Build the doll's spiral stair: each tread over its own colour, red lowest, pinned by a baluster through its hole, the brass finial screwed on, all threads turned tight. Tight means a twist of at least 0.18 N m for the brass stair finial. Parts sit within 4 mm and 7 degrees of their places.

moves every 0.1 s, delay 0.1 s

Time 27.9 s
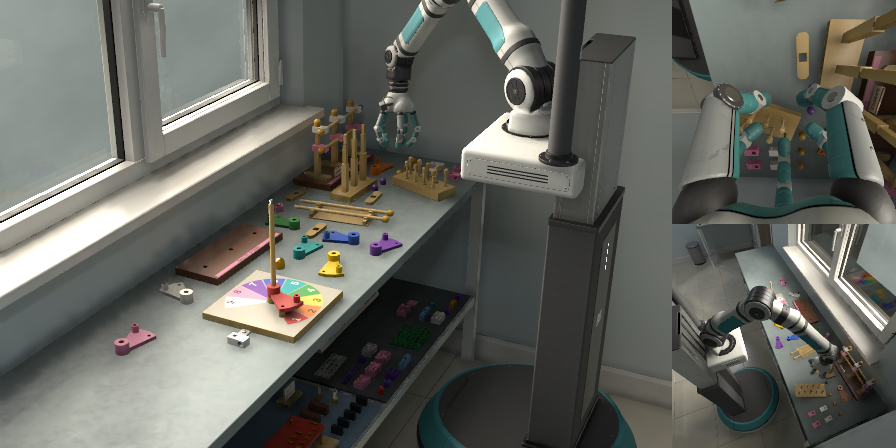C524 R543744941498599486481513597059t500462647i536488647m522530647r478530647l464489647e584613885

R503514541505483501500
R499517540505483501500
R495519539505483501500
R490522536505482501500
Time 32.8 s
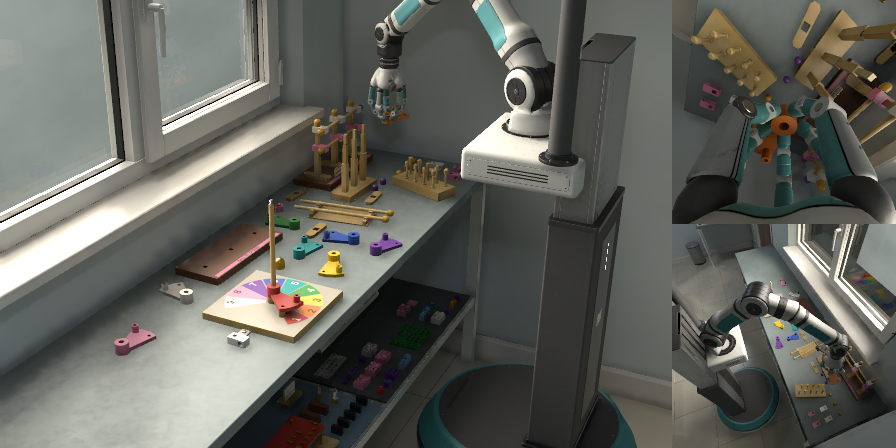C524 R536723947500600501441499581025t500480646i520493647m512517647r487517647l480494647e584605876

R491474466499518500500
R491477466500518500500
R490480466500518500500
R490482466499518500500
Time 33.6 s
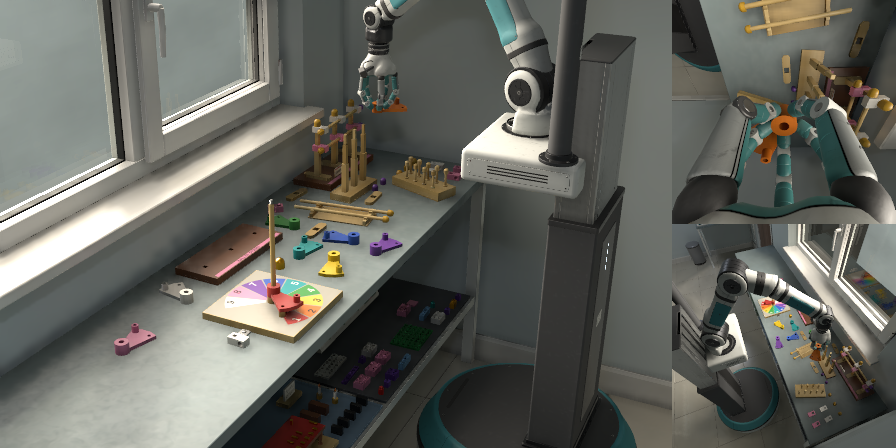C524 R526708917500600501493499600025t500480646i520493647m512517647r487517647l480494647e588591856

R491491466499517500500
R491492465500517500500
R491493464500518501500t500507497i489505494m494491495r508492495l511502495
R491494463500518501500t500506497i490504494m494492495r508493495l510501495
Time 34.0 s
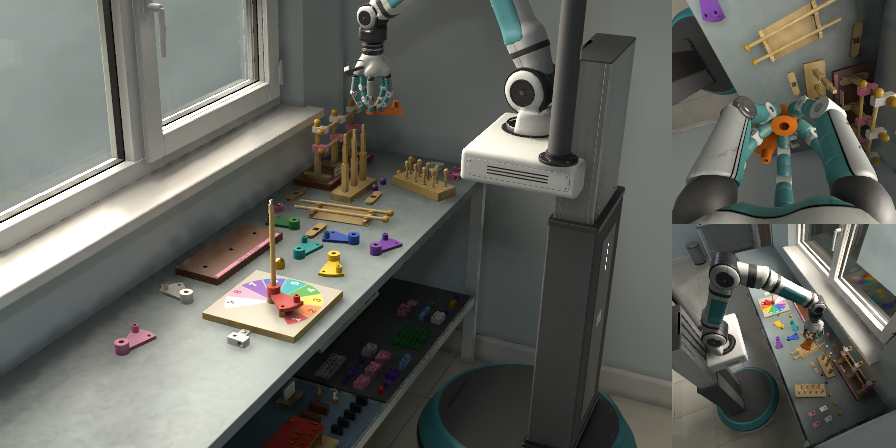C524 R522705902500600501519499598025t500480646i520494647m512517647r487517647l480494647e590588848

R491495461499518500500t500507497i489505494m494491495r508492495l511502495
R491495459499518500500t500508496i487505493m493490494r509490494l512502494
R491496457500518500500t500509496l513502494
R491496455500518500500
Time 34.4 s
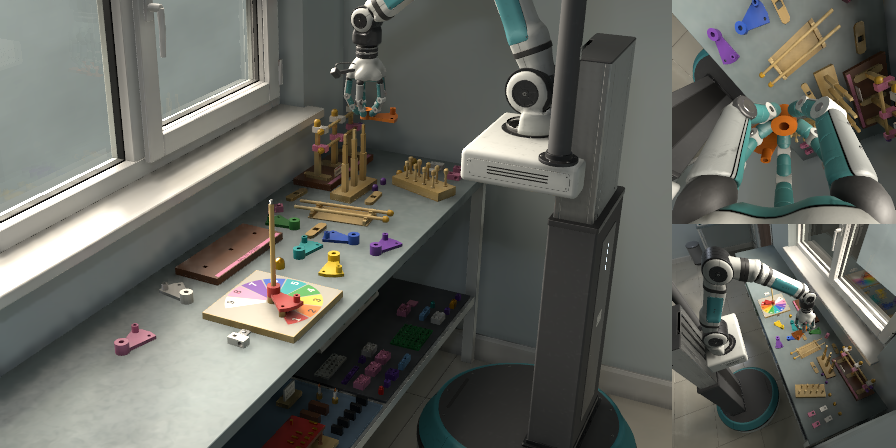C524 R517703884500600501545499589025t500480646i520494647m512517647r487517647l480494647e592586841

R491497452499517500500
R492498449499516500500
R492498451500513501500
R493498455500510501500
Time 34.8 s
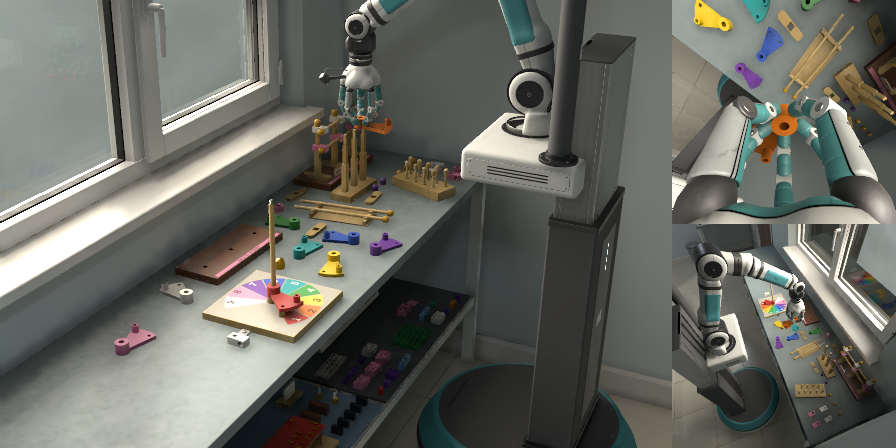C524 R513702862500600501565499576025t500480646i520494647m512517647r487517647l480494647e594584834

R496499463499506500500
R497500471499504500500
R498499481t500507496i489505494m494491495r508492494l511502494
R500499489499501500500t500506497i490504495m495493496r507493496l509501496
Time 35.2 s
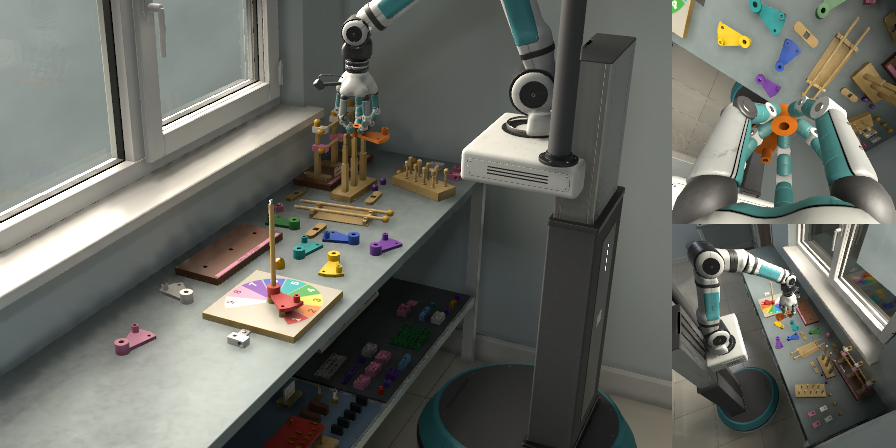C524 R511702849501600501570499571025t500480646i520494647m512517647r487517647l480494647e594584831

R501499495
hold
hold
hold
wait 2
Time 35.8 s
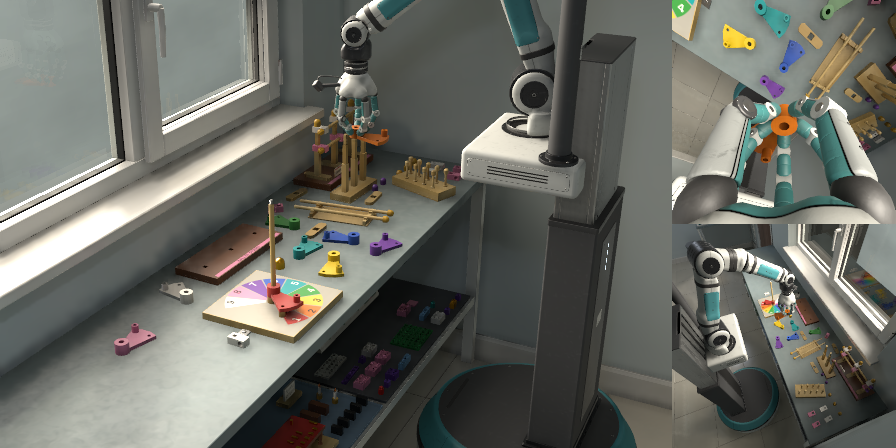C524 R511702847501600500570499571026t500480646i520494647m512517647r487517647l480494647e594584830

R502499502
hold
hold
hold
B500502500
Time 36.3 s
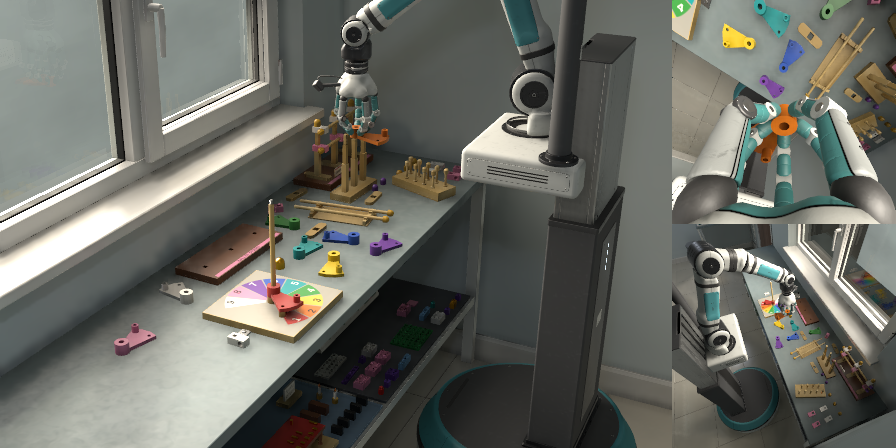C524 R511702847501600500570499571026t500480646i520494647m512517647r487517647l480494647e594584831

B500508500
B500516500
B500525500
B501533500
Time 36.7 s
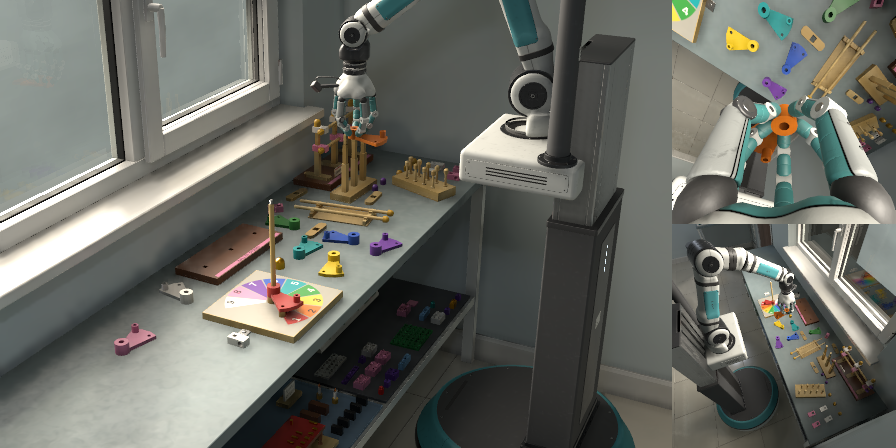C524 R508702842501600500570500571026t500480646i520494647m512517647r487517647l480494647e591584825

B501540500
B501546500
B501552500
B501556499
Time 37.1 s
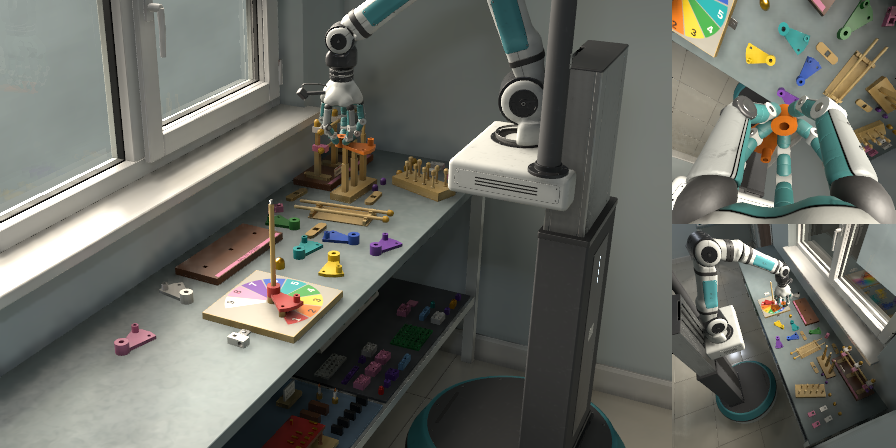C524 R499702825501600500570500571026t500480646i520494647m512517647r487517647l480494647e582584807

B501560499
B501562500
B501563500
B501563500
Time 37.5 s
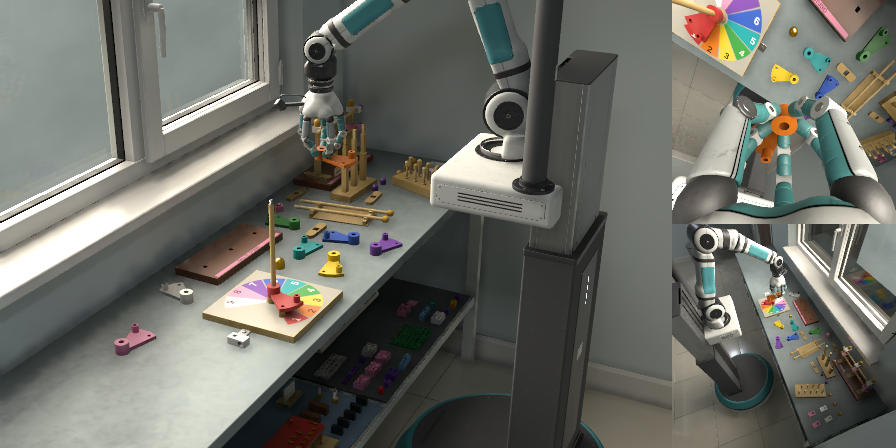C524 R486702801501600500570499571026t500480646i520494647m512517647r487517647l480494647e569584784

Rr508493495 B501562500
B501560500
B501557500
B501552500
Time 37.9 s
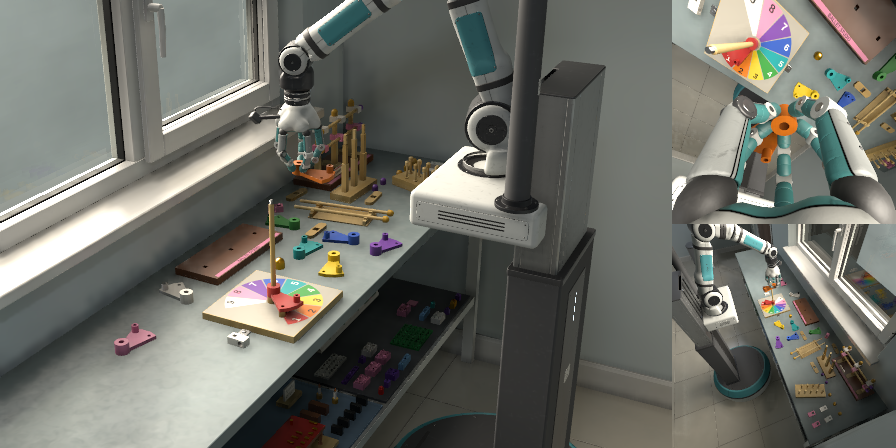C524 R473702777501600500570499571026t500480646i520494647m512517647r487517647l480494647e557584760

B501546500
B501540499
B501533499
B500525500
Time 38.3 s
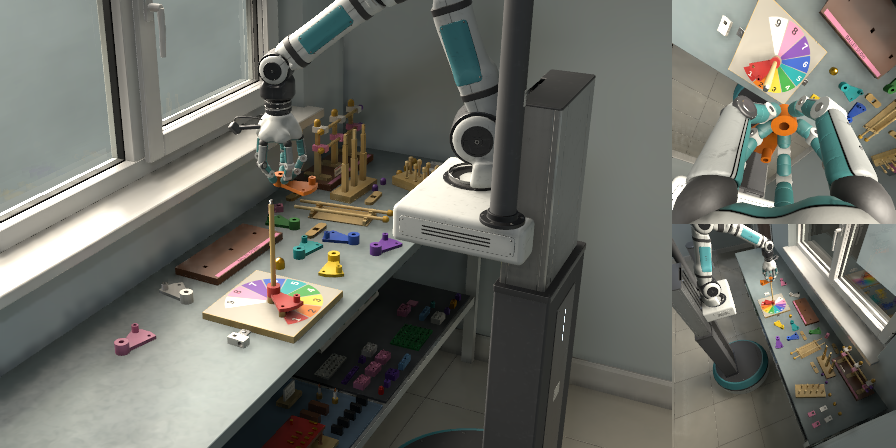C524 R465702762501600500570499571026t500480646i520494647m512517647r487517647l480494647e548584745

B500517500
B500509500
hold
hold
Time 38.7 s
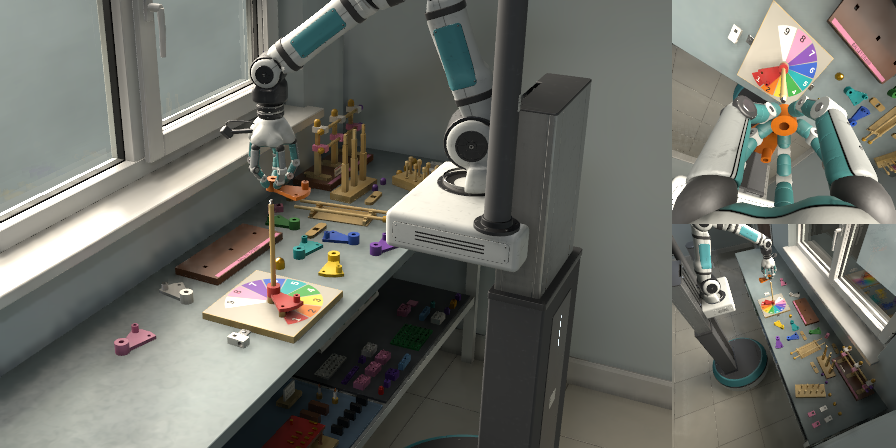C524 R463702757501600500570499571026t500480646i520494647m512517647r487517647l480494647e546584740

hold
hold
hold
hold
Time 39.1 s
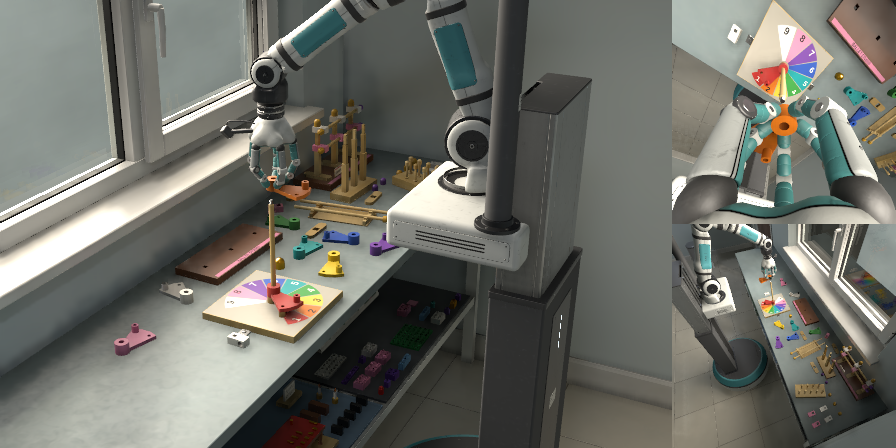C524 R463702758501600500570499571026t500480646i520494647m512517647r487517647l480494647e546584740

hold
hold
R500504500500499500500
R498510498499498499500
R497513498
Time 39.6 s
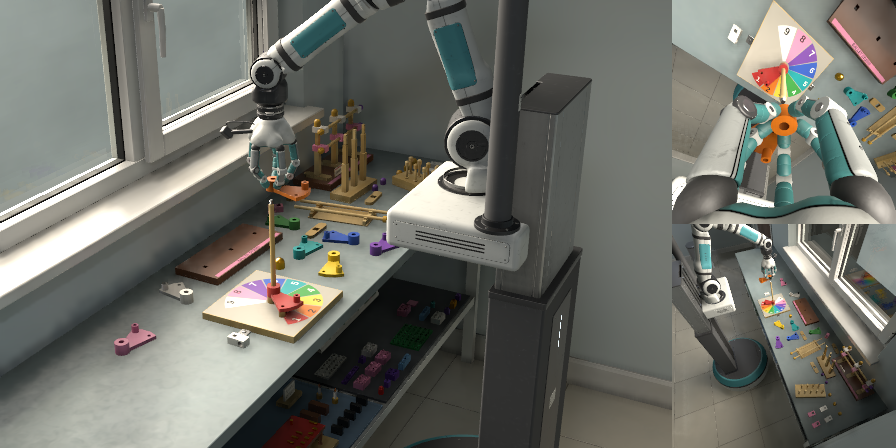C524 R463704757501600500570499572026t500480646i520494647m512517647r487517647l480494647e544584741

R498513499
R501511500500499500500
R502509500
R502507500
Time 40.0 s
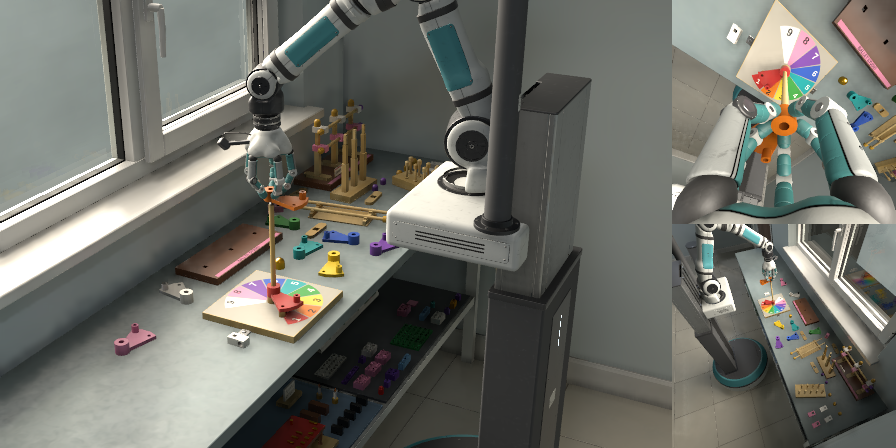C524 R462709757502600499568499573026t500480646i520494647m512517647r487517647l480494647e540586741

R502508501
R501510501
R501511500
R501509500
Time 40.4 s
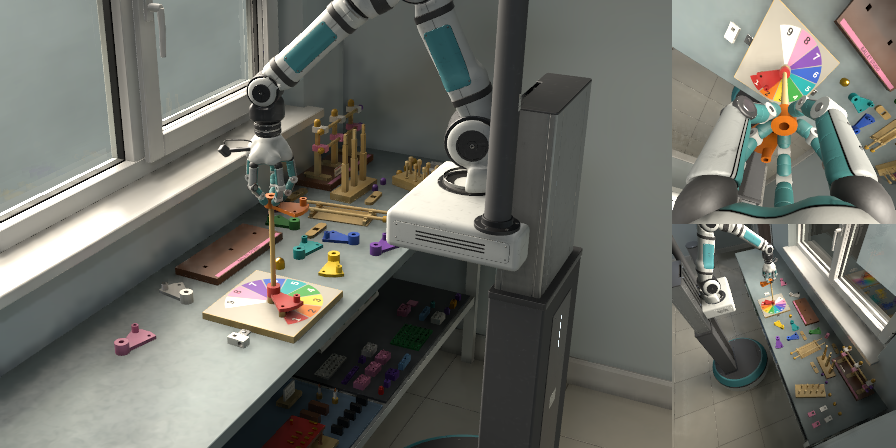C524 R461714757502600499568499573026t500480646i520494647m512517647r487517647l480494647e538587742

R502507500
hold
hold
hold
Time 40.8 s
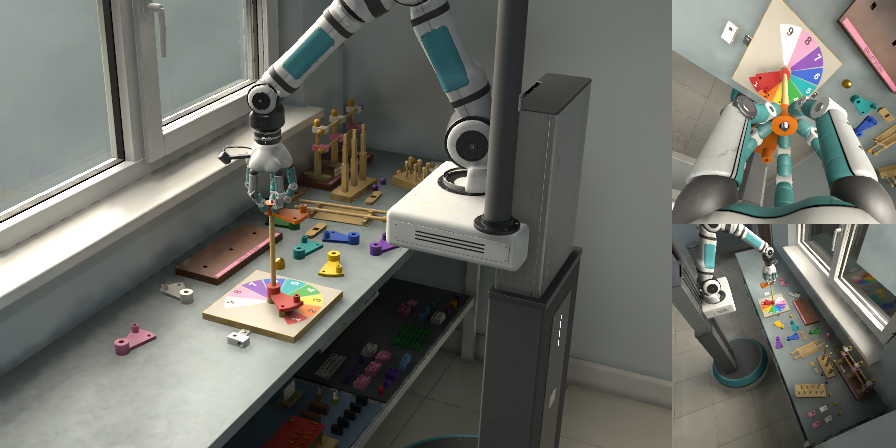C524 R462716757502600500568499573026t500480646i520494647m513517647r488517647l480494647e536587742

Ri502499500r499502500l498499500
hold
Ri502499500r499502500l498499500
Ri502500500r499502500l498499500
Ri502499500r498502500l498499500
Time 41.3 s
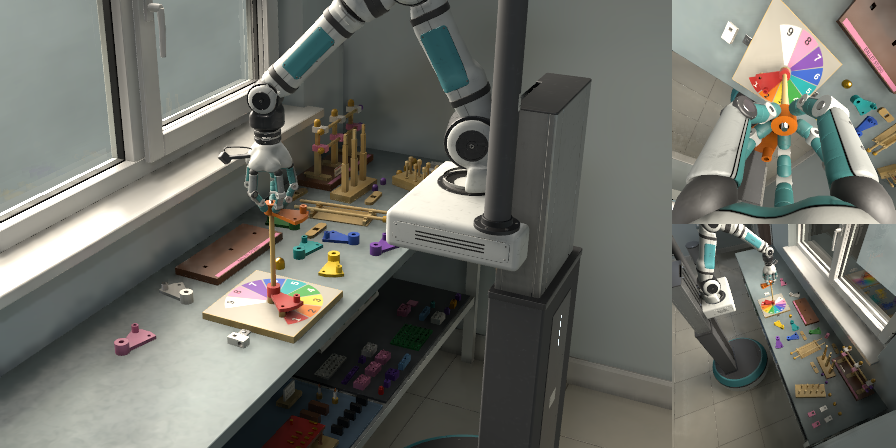C524 R461716757502600500568499573028t500480646i523493647m512517647r486520647l477493647e536587742

Ri502499500l498499500
hold
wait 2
R501503500499500498500
R501507501497500495500
